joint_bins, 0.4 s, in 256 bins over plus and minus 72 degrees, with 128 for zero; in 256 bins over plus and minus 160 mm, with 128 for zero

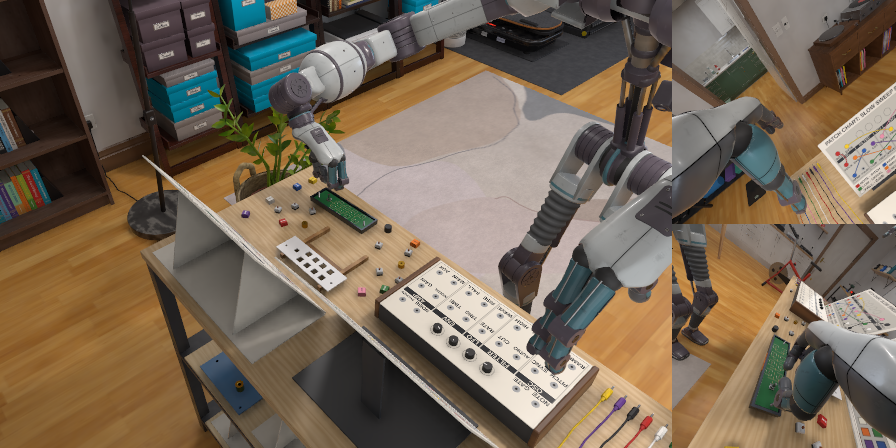R joints 47 52 -36 89 98 -82 -79, 617 -328 61, 1 7 -100, -12 99 7, 5, tips 24 40 133, 27 76 135, 9 54 93. L joints 99 64 -59 88 73 -81 20, 771 487 483, 0 0 -100, -100 0 0, 119, tips 22 14 152, 30 -130 154, 6 -130 154. Torso joints 533. Base. Camera 1186 668 936, -38 -65 -66, -86 52 -1

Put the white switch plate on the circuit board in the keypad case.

131 129 126 131 123 126 135 10 128 128 128 128 128 128 128 128 128 128 128 128 128 128 128 128 255 128 128 128 128 128 128 128 128 128 128 128 128 128
